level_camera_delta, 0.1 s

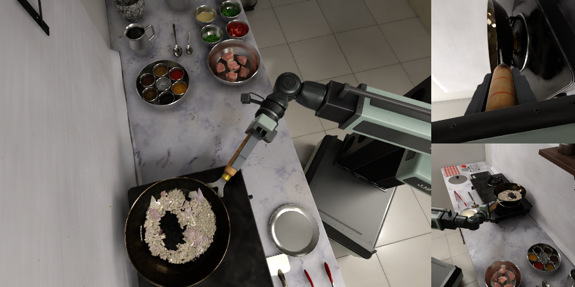R 48 646 169, -56 19 -81, -7 96 27, 30. Camera 1665, -1 94 34, 100 1 0

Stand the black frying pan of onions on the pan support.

R500499500499500500490
